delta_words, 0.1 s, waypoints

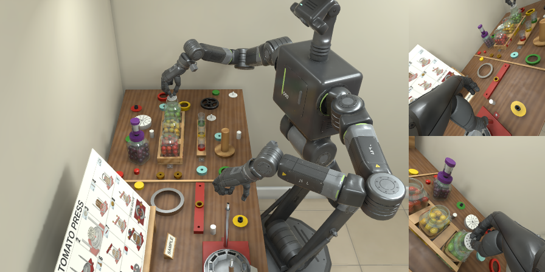R -141 1022 1558, 0 100 0, -98 0 -20, 0, tips 15 38 124, 23 52 126, 6 54 125, -10 41 62, -22 39 56. L 93 984 923, 0 100 0, 91 0 -42, 60, tips 15 -9 124, 24 -85 125, 6 -85 125, -10 -40 66, -21 -39 59. Base. Camera 1191, 0 63 78, 100 0 0

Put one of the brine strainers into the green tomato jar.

R down 2 ccw 1t500503500i500499500m500499500r500499501l500500500 L right 0 ccw 1 close 1t500500500i500499500m500500500r500500500l501500500 B500501500
